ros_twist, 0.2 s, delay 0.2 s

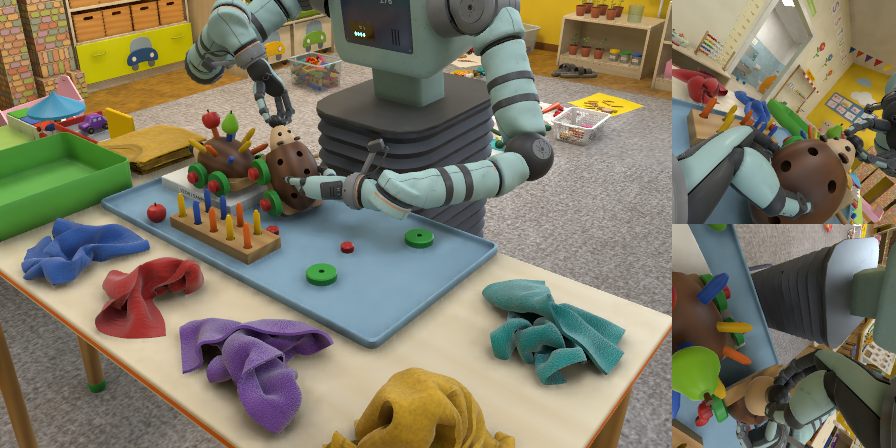R 431 2 171, 46 57 -68, -88 16 -45, 20, tips 13 24 104, 20 56 105, 6 56 105. L 454 95 93, -40 -91 -10, -92 39 6, 35, tips 12 -5 104, 12 -67 105, 5 -38 53. Base. Camera 1280 909 609, -66 -58 -47, -66 75 -1

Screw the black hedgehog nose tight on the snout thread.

right_twist: {linear: {x: -0.001, y: 0.002, z: 0.002}, angular: {x: 0.29, y: 1.22, z: -1.62}}
right_gripper: {position: 0.005}
right_thumb: {thumb_x: 0.000, thumb_y: 0.000, thumb_z: 0.000}
right_index: {index_x: 0.000, index_y: 0.000, index_z: 0.000}
right_middle: {middle_x: 0.000, middle_y: 0.000, middle_z: 0.000}
left_twist: {linear: {x: 0.000, y: 0.000, z: 0.000}, angular: {x: 0.00, y: 0.00, z: 0.00}}
left_gripper: {position: 0.020}
left_thumb: {thumb_x: 0.000, thumb_y: 0.000, thumb_z: 0.000}
left_index: {index_x: 0.000, index_y: 0.000, index_z: 0.000}
left_middle: {middle_x: 0.000, middle_y: 0.000, middle_z: 0.000}
cmd_vel: {linear: {x: 0.000, y: 0.000}, angular: {z: 0.00}}
